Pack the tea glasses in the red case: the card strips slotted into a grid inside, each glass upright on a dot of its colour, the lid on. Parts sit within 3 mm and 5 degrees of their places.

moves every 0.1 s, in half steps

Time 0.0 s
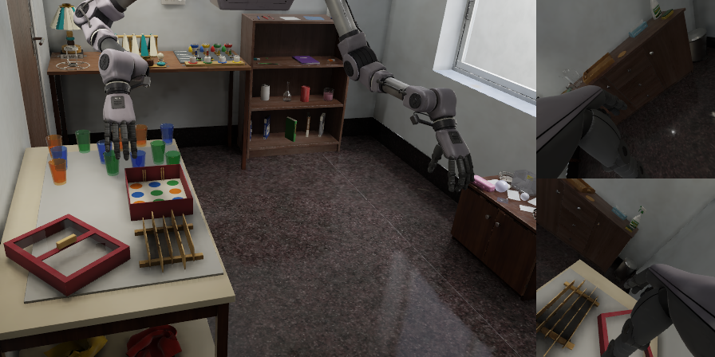C527 R414636561500600500530500404096t515488623i526605624m505606625r484606622l460602603e369571655 L635652568500600500470500596096t515512623i526395624m505394625r484394622l460398603e583595658

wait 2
Rr501490501l500498501
Rr504458494l505476507
Rr505437467l511447495
Rr504448447l512439467
Rr501477456l507461453
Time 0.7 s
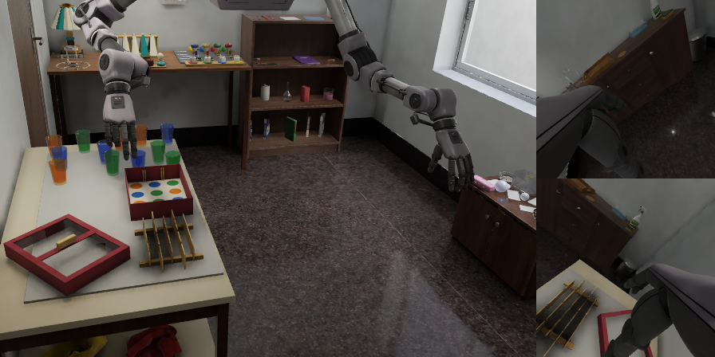C527 R414636561500600500530500404096t515488623i526605624m505606625r489543592l471549598e369571655 L635652568500600500470500596096t515512623i526395624m505394625r484394622l460398603e583595658

Rr500496478l502489465
Rr500499493l499502485
Rr500500495l500501494
R502504494500502500500t500503501i500497501m500496500 L493498508
R506508487497506501500t500507501i499493501m500493500 L483494519500504500500
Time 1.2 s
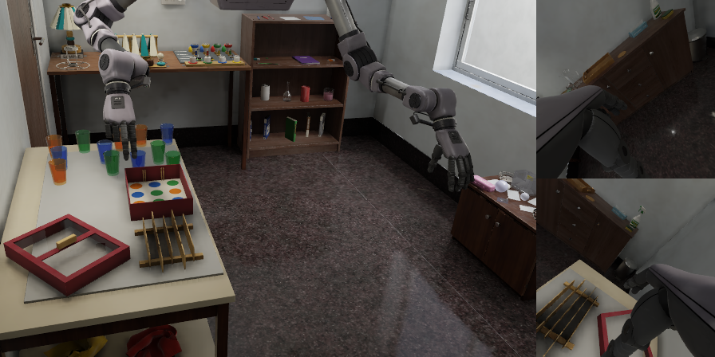C527 R414636560500600500529500404096t515488623i526605625m505606625r489540567l473538560e370573655 L634652569500600500470500596096t515512623i526395624m505394625r484394622l460398603e583595658

R517518476496514501500t500510501i499490501m500490500 L471488536500506500500
R529530459493522502500t500511501i499490500m500489500 L457480553500508500500
R540540444491528501500t500510500i499490500m500489500 L446478566500510500500
R547546436491532501500t500511500i499490500m500489500 L442476571500512500500
R549550430490534503500t500511500i499489500m500489500 L437476574501512503500
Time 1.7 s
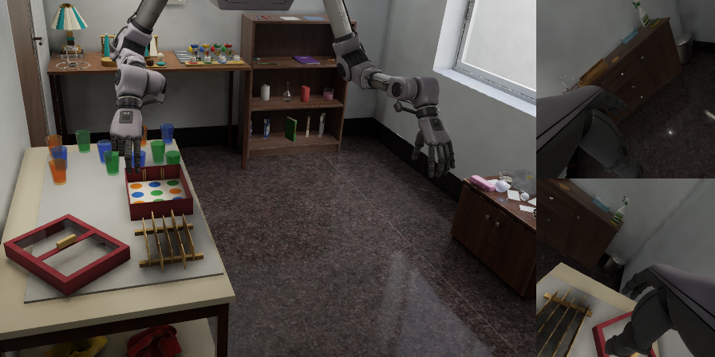C527 R422644549499600494510494401070t515504625i524588626m505589625r489540566l473538560e398598654 L623647582501600500478501597096t515512623i526395624m505394625r484394622l460398603e580601678

R550552428490536505500t500511500i499490500m500489500 L436476575501512503500
R550550428488536504500t500511500i499490500m500489500 L439476574501512503500
R550550428488536504500t500510500i499490500m500489500 L436476575499514502500
R546548433489534502500t500509500i499489500m500489500 L439474572499512502500
R544544439489530502500t500510500i499489500m500489500 L437476574501512503500
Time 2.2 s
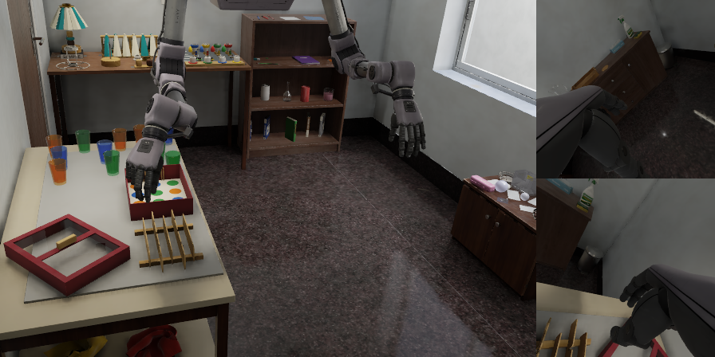C527 R434657530494599487479486403037t515520625i523572626m505572625r489540566l473538560e431607641 L607641601501600499488501599096t515512623i526395624m505394625r484394622l460398603e578600702

R533534452490524503500t500510500i499493500m500495500 L437476574502512501500
R521522469495516502500t500509500i499494500m500495500 L441478568502512501500
R510512484497508501500t500504500m500496500 L451482557501510503500
R504504493t500503499i500496499m500497499 L464486543499508502500
Rt501513496i499492497m500493497r500500498l500500498 L479492525
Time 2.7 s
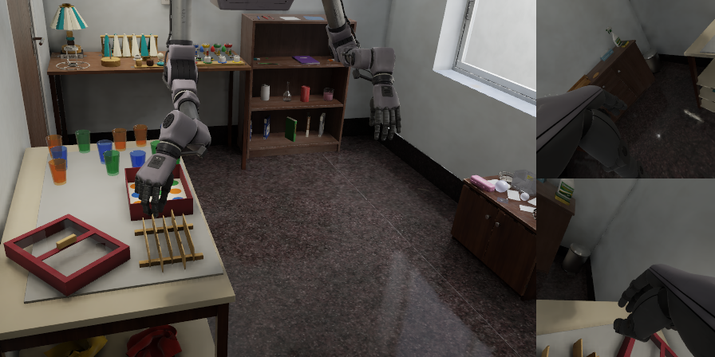C527 R439662523491598484467482407018t515530625i522563626m505563625r489540566l473538560e440606633 L593636617500600500497500600096t515512623i526395624m505394625r484394622l460398603e577594721

Rt500501500i500500499m500499500r500499500l500500499
Ri500502501m500501501r500500501
Rr500500501l500500501
hold
B501502497
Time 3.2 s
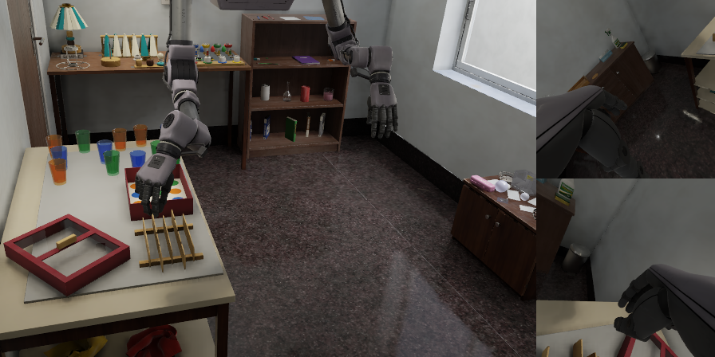C527 R439662523491598484467482407016t515532624i522562626m505562625r489540566l473538559e440606633 L592635618500600500498500600096t515512623i526395624m505394625r484394622l460398603e577594722

B503509491
B506518481
B509528471
B512536462
L502498501 B516544453
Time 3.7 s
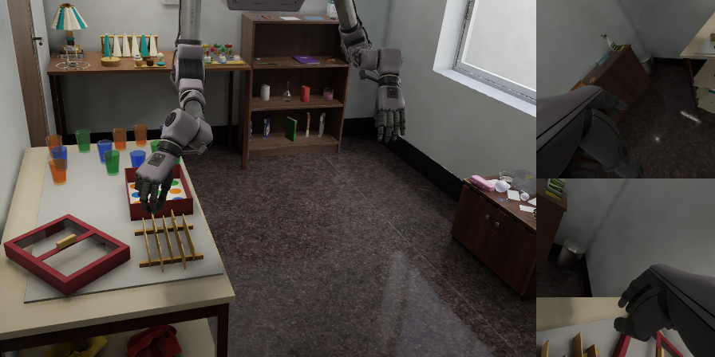C527 R438662527490598484460482410016t515532624i522562626m505562625r489540566l473538560e447606637 L598635610500600500506500600096t515512623i526395624m505394625r484394622l460398603e591594715

B519550446
B521555440
B523561434
B525565431
B526568427
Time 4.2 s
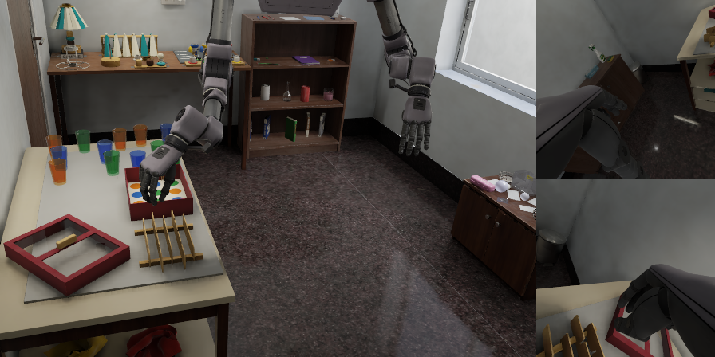C527 R437662538487598487442482421016t515532624i522562626m505562625r489540566l473538560e470606643 L611635585500600500527500596096t515512623i526395624m505394625r484394622l460398603e628594688

B526567427
B527568426
B526567428
B525564430
B524561434
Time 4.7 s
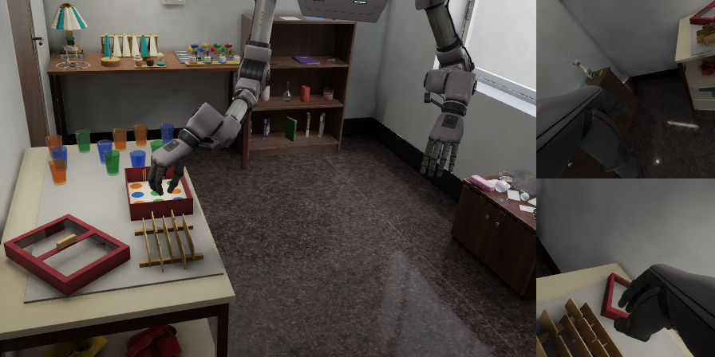C527 R440662551484598491423482439016t515532624i522562626m505562625r489540566l473538560e499606644 L620635551500600500551500586096t515512623i526395624m505394625r484394622l460398603e663594647

B522556439
B518550446
B515542454
B513536461
B510527471
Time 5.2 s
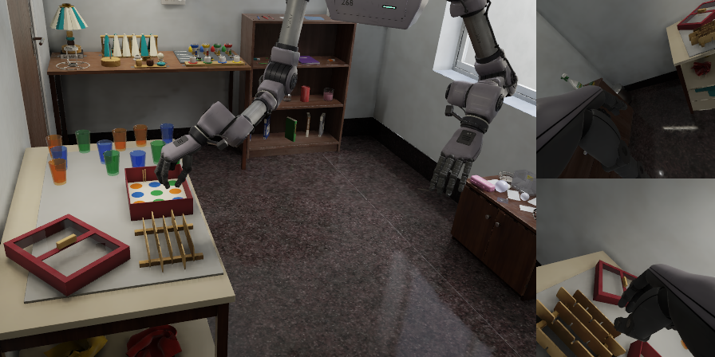C527 R443662560482598494413482454016t515532624i522562626m505562625r489540566l473538560e518606641 L621635527500600500566500575096t515512623i526395624m505394625r484394622l460398603e680594613

B506519480
B502509491
hold
hold
hold
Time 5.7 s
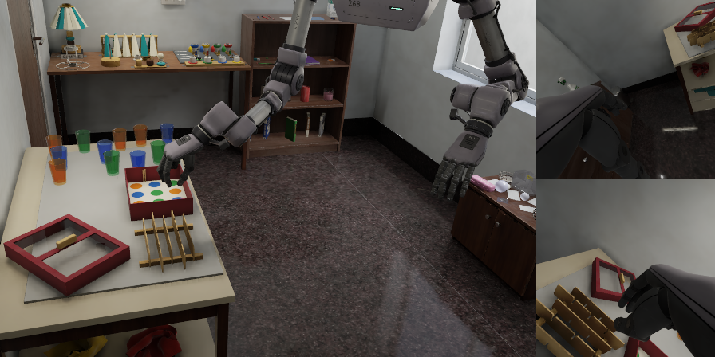C527 R444662562482598495412482457016t515532624i522562626m505562625r489540566l473538560e522606640 L620635522500600500569500572096t515512623i526395624m505394625r484394622l460398603e683593606

hold
hold
R500504500 L500504500
R500516500e500516500 L500516500e500516500
R500532500e500534500 L500532500e501534498
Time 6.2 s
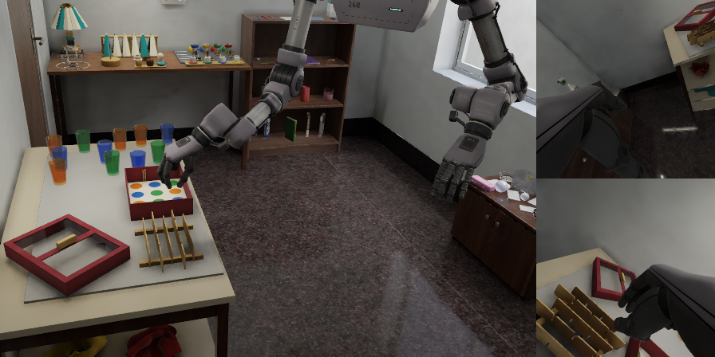C527 R444665562482598495412482457016t515532624i522562626m505562625r489540566l473538560e522607639 L620638522500600500569500572096t515512623i526395624m505394625r484394622l460398603e683594606

R500546500e500546500 L500546500e500546500
R500554500e498544499 L500552500e495548502
R500554500e499544497 L500554500e494548504
R499546502e500542500 L500546500e497544501
R500540500e500542500 L500542500e500542500
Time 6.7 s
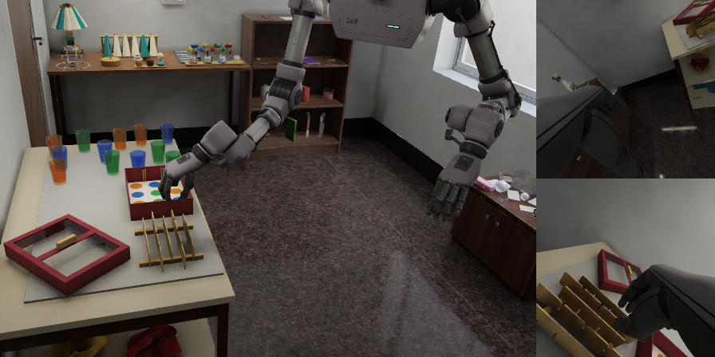C527 R444678562482598495411482457016t515532624i522562626m505562625r489540566l473538560e522618639 L620650522500600500569500572096t515512623i526395624m505394625r484394622l460398603e682606607

R500542500e500544500 L500542500e501544498
R500542500e500544500 L500542500e502544501
R500542500e500544500 L500542500e501542498
R500544500e500544500 L500544500e500544500
R500544500e500544500 L500544500e500544500
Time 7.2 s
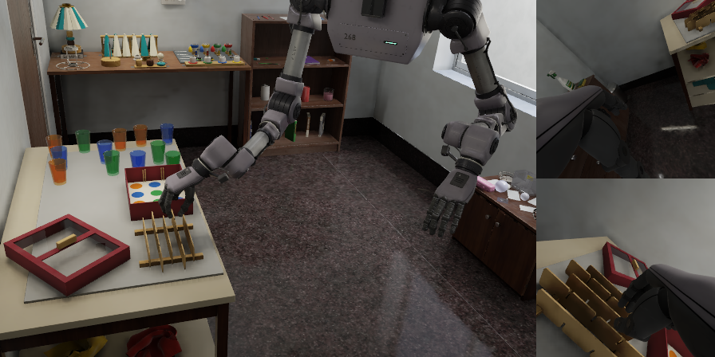C527 R444689562482598495412482457016t515532624i522562626m505562625r489540566l473538560e522630639 L620662522500600500569500572096t515512623i526395624m505394625r484394622l460398603e682618607

R500536500e502544501 L500536500e505540498
R500520500e501536503 L500522500e508530494
hold
hold
hold
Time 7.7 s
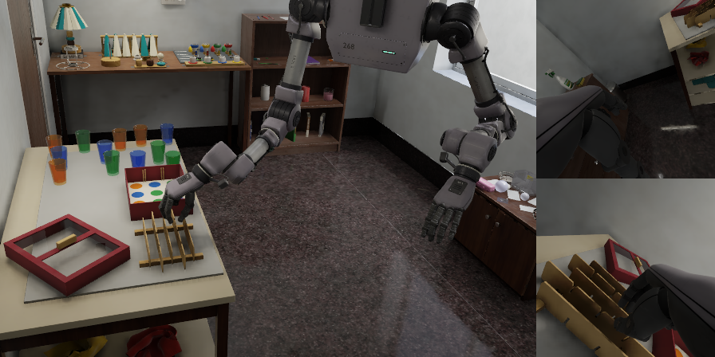C527 R444692562482598495412482457016t515532624i522562626m505562625r489540566l473538560e522637640 L620665522500600500569500572096t515512623i526395624m505394625r484394622l460398603e683624606

hold
R500502500
R501504496t500504500i500495500m500497500
R504510493t500506500i499494500m500495500 L500500500
R508518490i499493500m500495500
R507528492500498500500t500505500i499493499m500495500
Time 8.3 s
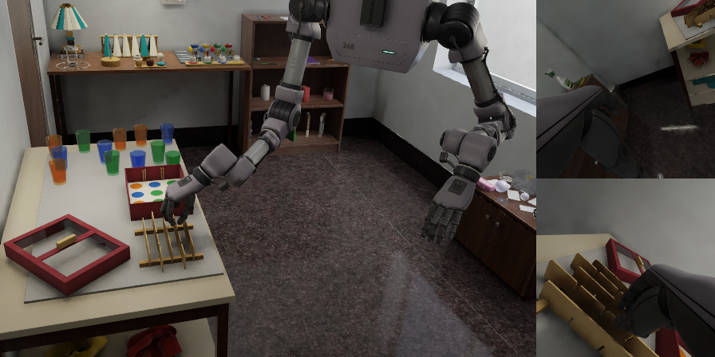C527 R445695561482598495411482457006t515536625i521557626m505558625r489540566l473538560e522636638 L620665522500600500569500572096t515512623i526395624m505394625r484394622l460398603e683624606

R504530495t500505500i499494499m500495500
R501528498t500505500m500495500
R500520500t500501500i500499500m500497500
Rt501513495i499492497m500495497r500500499l500500499
Rt503527487i499484493m500489493r500500497l500500497
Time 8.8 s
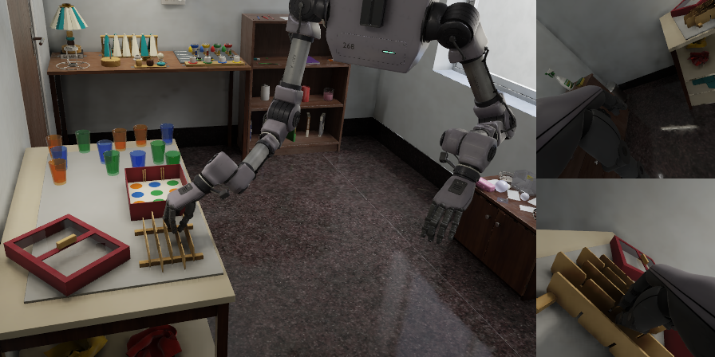C527 R445700560482598495412481456000t515539625i521554626m505553625r489540566l473538559e522636637 L620665522500600500569500572096t515512623i526395624m505394625r484394622l460398603e683624606

Rt505537479i498478489m500484490
Rr500500497
Ri498477489r500500497l500500498
Rl500500498
Rr500500497l500500498
Ri498476488m500484490r500500497l500500498
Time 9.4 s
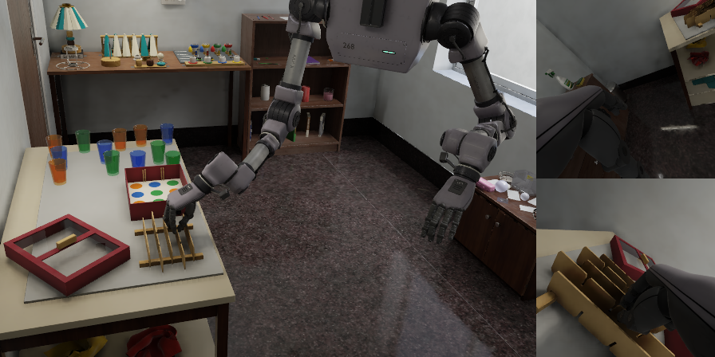C527 R445700560482598495412482456000t515542624i521554626m505552624r489540561l473538555e522636637 L620665522500600500569500572096t515512623i526395624m505394625r484394622l460398603e683624606

hold
R500496500r500501497l500501498
R500486500
R500464500
R500438500r500501499l500501499
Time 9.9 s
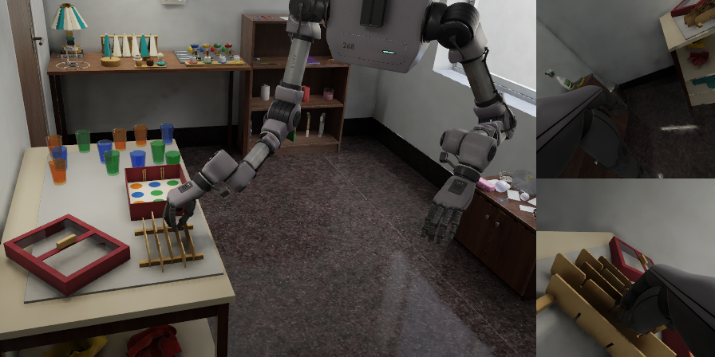C527 R445697560482598495412482456000t515542624i521554626m505552624r488541557l473539552e522636638 L620665522500600500569500572096t515512623i526395624m505394625r484394622l460398603e683624606

R497418508
R492412523
R485426550500500500500m500484491r500501499l500501499
R479460580
R472486600498500499500
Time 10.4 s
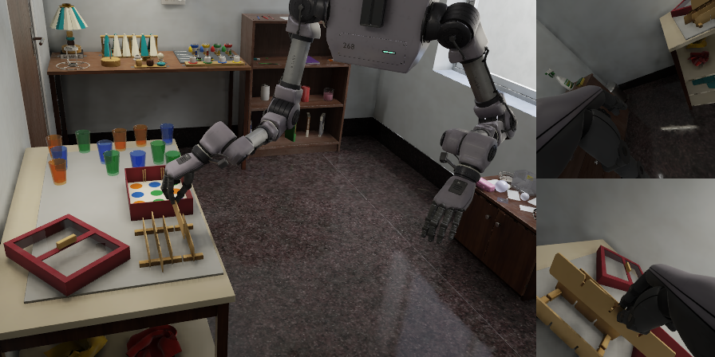C527 R443679569482598494412481456000t515542624i521554626m505552625r488542555l472540551e521637649 L620665522500600500569500572096t515512623i526395624m505394625r484394622l460398603e683624606

R469498608
R470500606499500497500
R471500604
R470500606
R471500604498500499500
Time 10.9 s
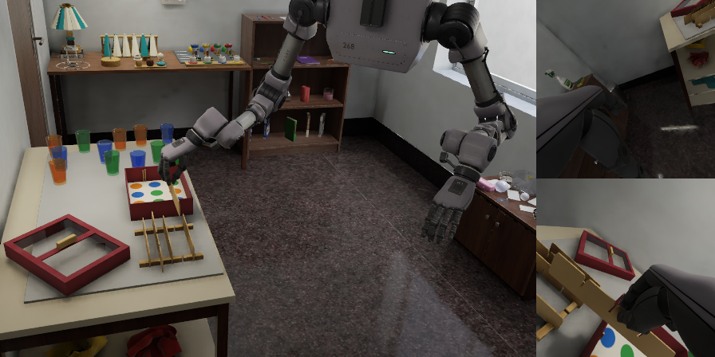C527 R435678597483598493412482457000t515542624i521554626m505552625r488543555l472540551e510631679 L620665522500600500569500572096t515512623i526395624m505394625r484394622l460398603e683624606

R470500606
R470498606498502499500
R472500600499502497500
R475504591499500497500t507534481i498476488
R480510571
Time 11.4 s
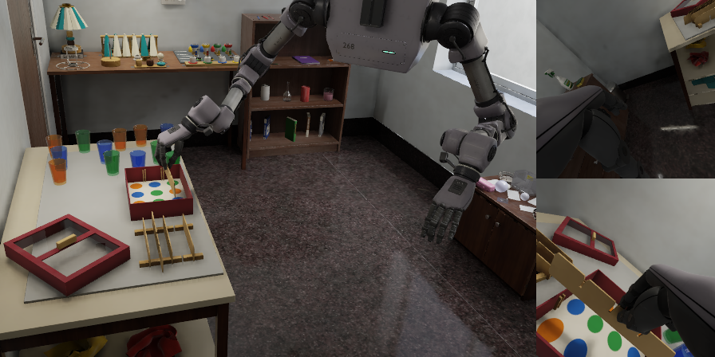C527 R428679623485598491411483457000t515542624i521554626m505552625r488543555l472540551e496609705 L620665522500600500569500572096t515512623i526395624m505394625r484394622l460398603e683624606

R487514550
R493512527
hold
hold
R500500500
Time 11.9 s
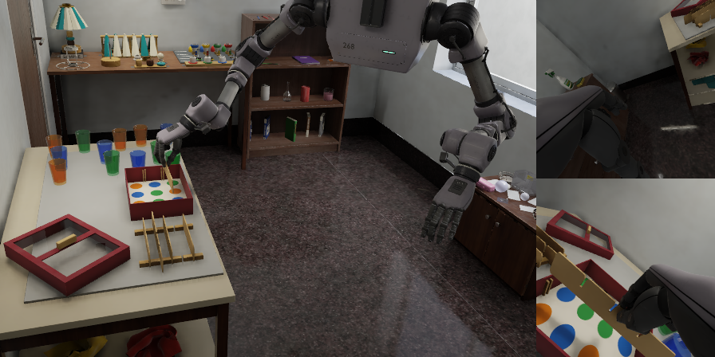C527 R426681630485598491411483457000t515542624i521554626m505552625r488543555l472540551e493603709 L620665522500600500569500572096t515512623i526395624m505394625r484394622l460398603e683624606

hold
R500502500
R499508497497502501500
R499514497495502502500
R501518498497502503500
R503516499t506534481i498475487m500485491
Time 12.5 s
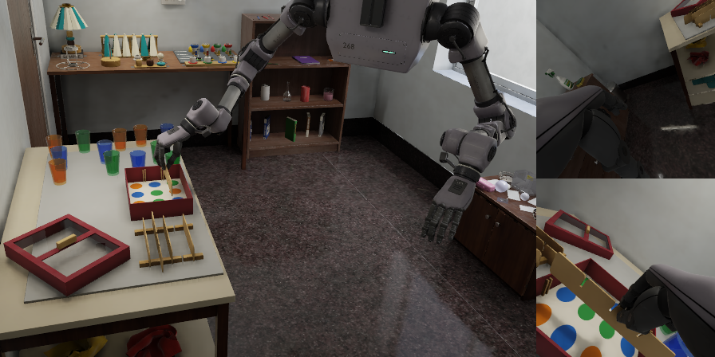C527 R426684630483598490411480459000t515542624i521554626m505552625r488543555l472540551e496607708 L620665522500600500569500572096t515512623i526395624m505394625r484394622l460398603e683624606

R501514498
R500510500498500499500
R499508504
R499506504500500500500
R499504502502500501500
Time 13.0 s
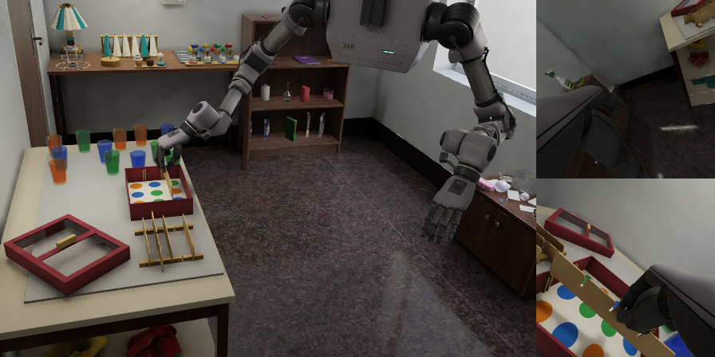C527 R426686630483598489411480459000t515542624i521554626m505552625r488543555l472540551e497609706 L620665522500600500569500572096t515512623i526395624m505394625r484394622l460398603e683624606

R500506500504500501500
R500508500506500502500
R501508498
R501508498504500501500
R500508500
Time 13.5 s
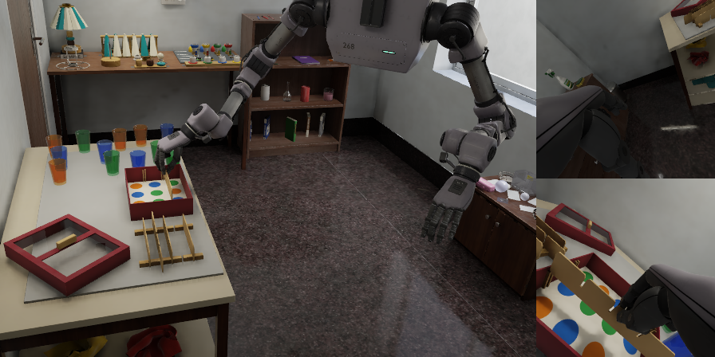C527 R426688630482598493411481458000t515542624i521554626m505552625r488543555l472540551e499612705 L620665522500600500569500572096t515512623i526395624m505394625r484394622l460398603e683624606

R500506500502500501500
hold
hold
R500506500
R500516500
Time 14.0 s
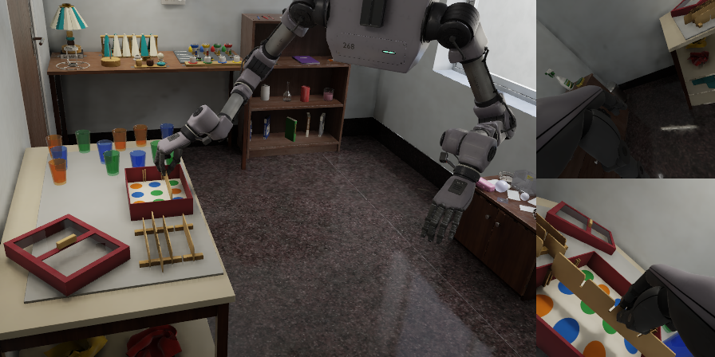C527 R426689630482598493411481458000t515542624i521554626m505552625r488543555l472540551e500613704 L620665522500600500569500572096t515512623i526395624m505394625r484394622l460398603e683624606

R500524500
R501528503
R500530500
R499532502
R500526500
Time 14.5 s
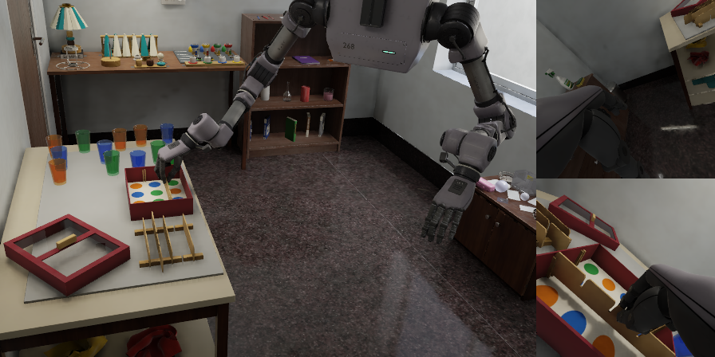C527 R426697630482598493411481458000t515541624i521554626m505552625r488543555l472540551e503618700 L620665522500600500569500572096t515512623i526395624m505394625r484394622l460398603e683624606

R502520501
R500510500
R500504500
Ri498474486m500486492
hold
Rt504526487i498480490m500489494
Rt501509497i499493498m500496499
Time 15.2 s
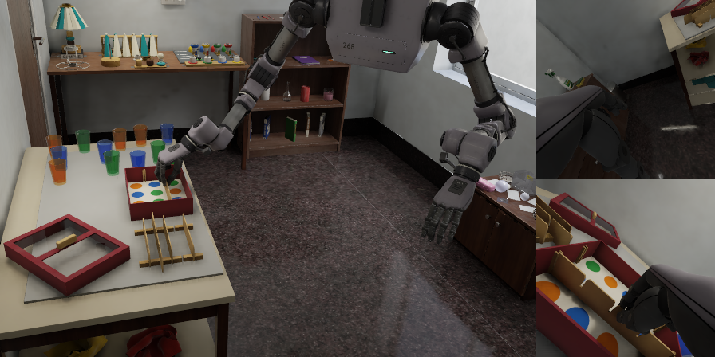C527 R426699630482598493411481458000t515541624i521554626m505552625r488543555l472540551e505620698 L620665522500600500569500572096t515512623i526395624m505394625r484394622l460398603e683624606

R500502500t500499500i500501500m500501500
hold
Ri500501499m500501499
Rt500500499i500501500m500501500
R500498500t500498500i500503500m500503500
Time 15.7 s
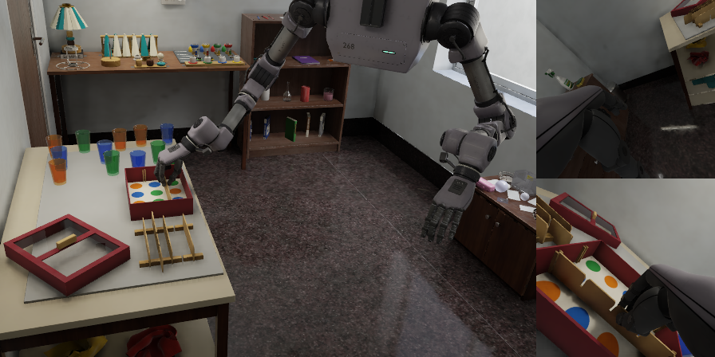C527 R426699630482598493411481458002t515539624i521557626m505555625r488543555l472540551e505620698 L620665522500600500569500572096t515512623i526395624m505394625r484394622l460398603e683624606

R500488500t500493500i501507500m500507500r500499503l500499502
R500474500t500492500m500508500r500499505l501498505
R499450496t500494500m500505500r500500506l501498506
R499434485t500498500r500499506l500499505
R502444450r500499505l500500504
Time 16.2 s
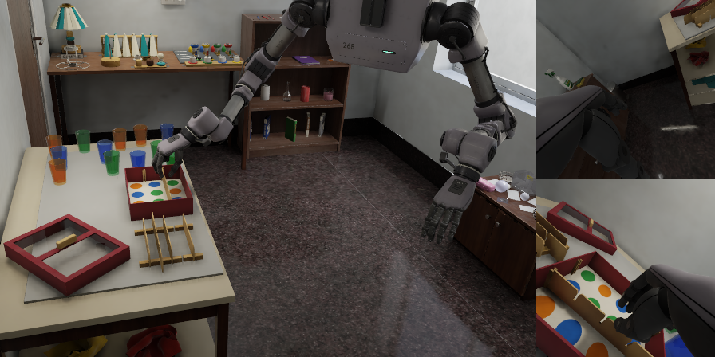C527 R426688628482598493411481458016t515531624i522563626m505562625r489541563l473538557e501615702 L620665522500600500569500572096t515512623i526395624m505394625r484394622l460398603e683624606

R507466418i500499499r500498504l500500502
R511486394
R510496391l500500501
R507500393502500501500r500500501
R508500391
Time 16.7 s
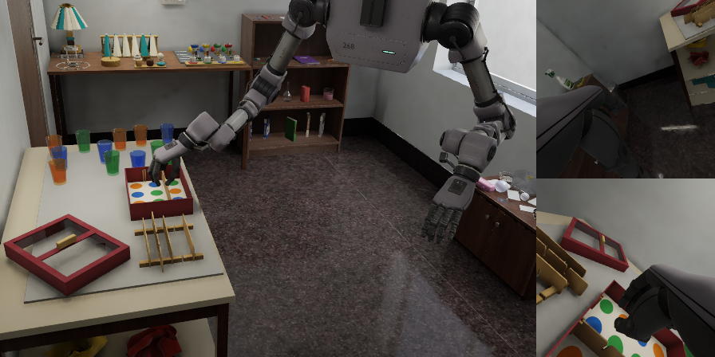C527 R428685601482598494411481458016t515532624i522562625m505562625r489540566l473538560e506628682 L620665522500600500569500572096t515512623i526395624m505394625r484394622l460398603e683624606

R508500391
R507500393500498500500
R507500393
R508500395
R509500393
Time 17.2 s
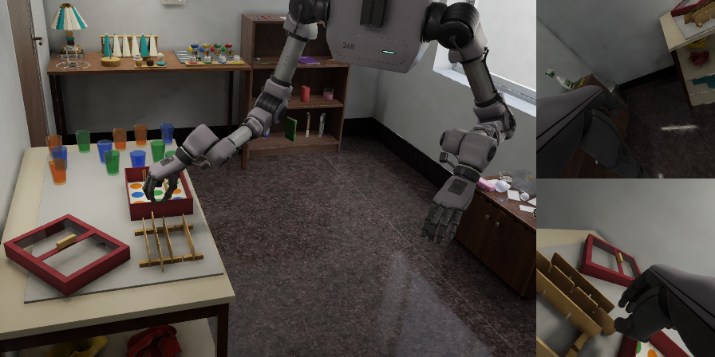C527 R430685573482598494412481457016t515532624i522562625m505562625r489540566l473538560e511635653 L620665522500600500569500572096t515512623i526395624m505394625r484394622l460398603e683624606

R508502397
R507516412
R506530434502500501500
R503536467
R499530489
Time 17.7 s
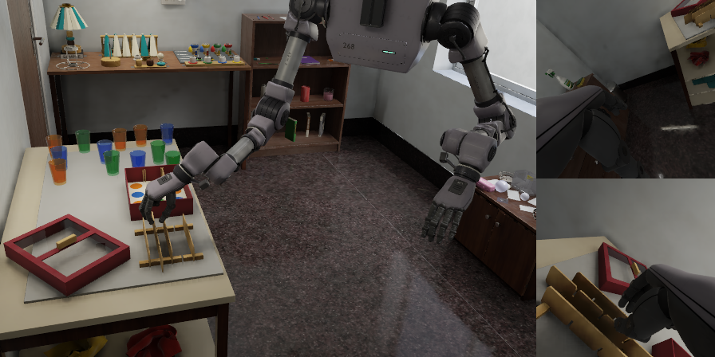C527 R431691556482598495412481457016t515532624i522562625m505562625r489540566l473538560e512632631 L620665522500600500569500572096t515512623i526395624m505394625r484394622l460398603e683624606

R499518502
hold
hold
R500500500
R500502500m500499500
R500508500t500504500i500497500m500496500
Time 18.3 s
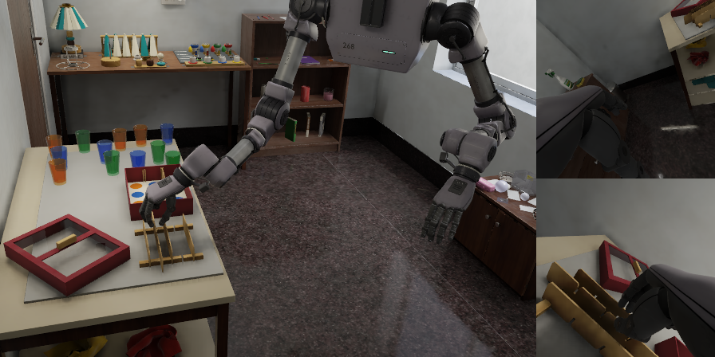C527 R431693556482598495412481457015t515532624i522562625m505561625r489540566l473538560e512632631 L620665522500600500569500572096t515512623i526395624m505394625r484394622l460398603e683624606

R499514497498500499500
R499522497i500497500m500496500
R498528499t500504500i500496500m500496500
R498526499m500496500
R500520500t500503500i500496500m500496500
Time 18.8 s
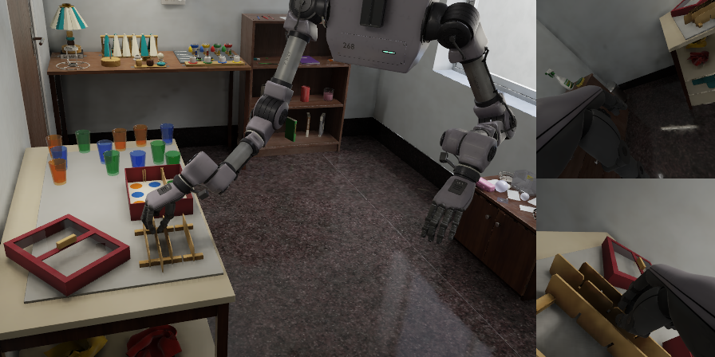C527 R431699556482598494412481457003t515538624i521557625m505555625r489540566l473538560e511631629 L620665522500600500569500572096t515512623i526395624m505394625r484394622l460398603e683624606

R500510500t500504500i500496500m500496500
Ri500496500m500496500
R500502500t500505498i500498499m500498499
Rt502520492i499491496m500492495r500500497l500500498
Rt504532483i499485492m500486491
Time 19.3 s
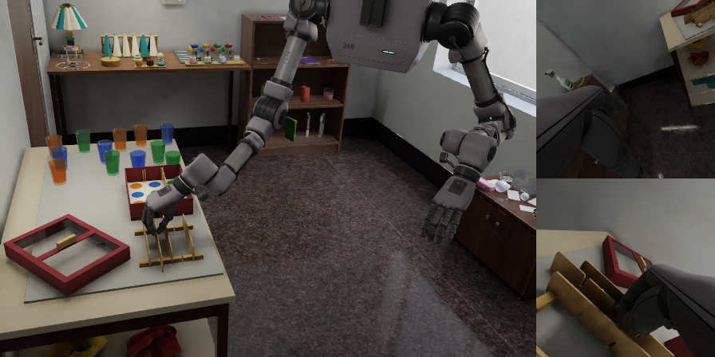C527 R431700556482598494412481457000t515540624i521555625m505552625r489540565l473538559e511631628 L620665522500600500569500572096t515512623i526395624m505394625r484394622l460398603e683624606

Rt505534480i499482491m500484489r500500497l500500497
Rt505534481i498481491m500483490r500500497
Rr500500497l500500498
Rr500500497l500500498
R500498500r500500497l500500498
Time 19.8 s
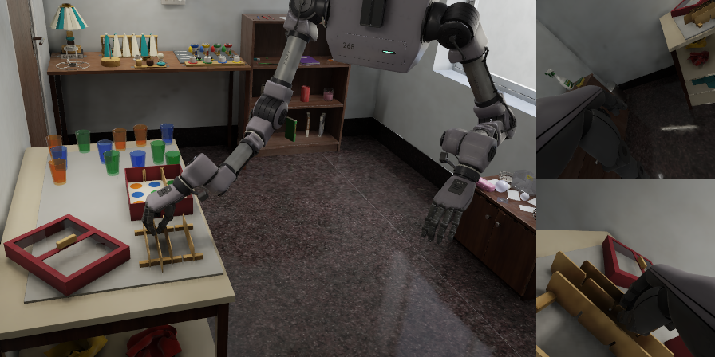C527 R431700556482598494412481457000t515542623i521554625m505552625r489540560l473538555e511631628 L620665522500600500569500572096t515512623i526395624m505394625r484394622l460398603e683624606

R500488500
R500474500r500501497l500501498
R498448499
R499428502
R494414517r500501499l500501498
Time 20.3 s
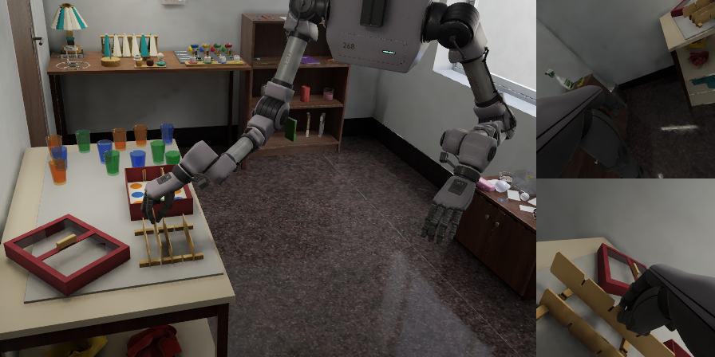C527 R431688556482598494412481457000t515542623i521554625m505552625r488541557l473539553e512632631 L620665522500600500569500572096t515512623i526395624m505394625r484394622l460398603e683624606

R489418538
R479444569
R473476592499500497500t506533482r500501499l500501499
R468498605
R468502607499500497500
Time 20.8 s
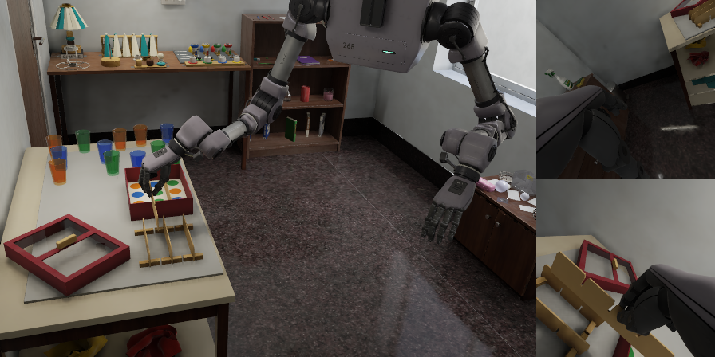C527 R425678577483598493411482457000t515542623i521554625m505552625r488543555l472540551e507634651 L620665522500600500569500572096t515512623i526395624m505394625r484394622l460398603e683624606

R468500605
R468500605498500499500
R469500603498500499500
R469500603499500497500
R467498603499500497500
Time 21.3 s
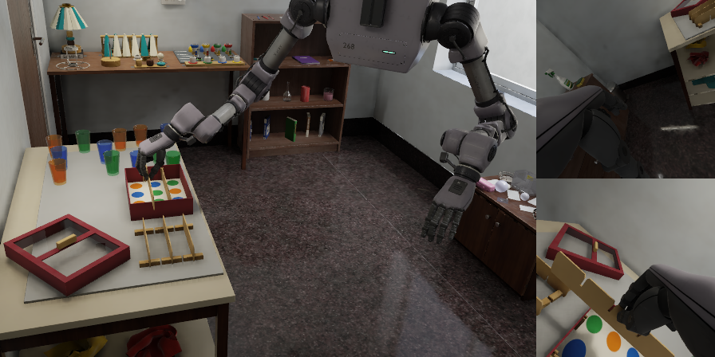C527 R417678604484598492411483457000t515542623i521554625m505552625r488543555l472541551e497625680 L620665522500600500569500572096t515512623i526395624m505394625r484394622l460398603e683624606

R467500603
R472504594498500499500
R476508583
R484512560
R490512537
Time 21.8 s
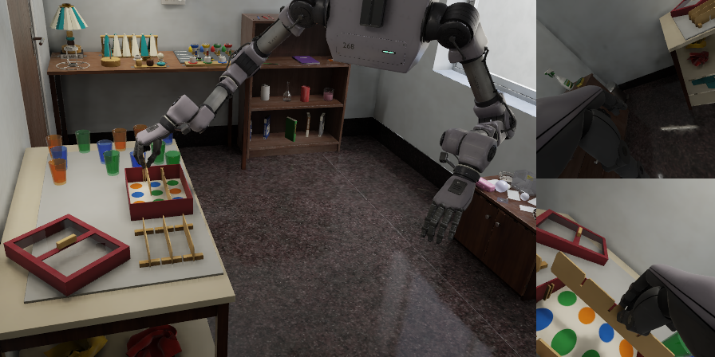C527 R411680624485598491411482457000t515542623i521554625m505552625r488543555l472541551e489609698 L620666522500600500569500572096t515512623i526395624m505394625r484394622l460398603e683624606

R495510515
hold
hold
hold
R503506499497500501500
R504512501495500502500
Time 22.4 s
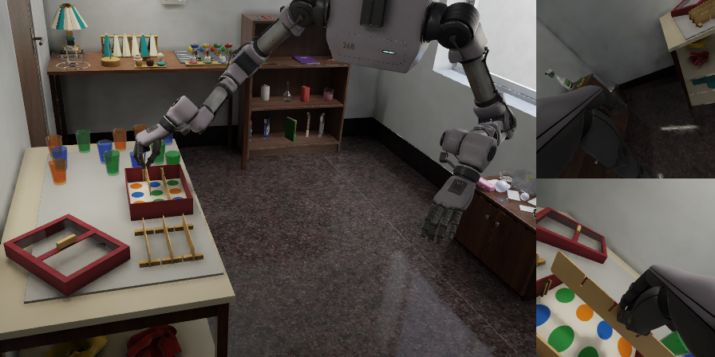C527 R410681625484598490411482458000t515542623i521554625m505552625r488543555l472541551e489609699 L620665522500600500569500572096t515512623i526395624m505394625r484394622l460398603e683624606

R504518501
R502518501
R500512500
R499508502
R499506504
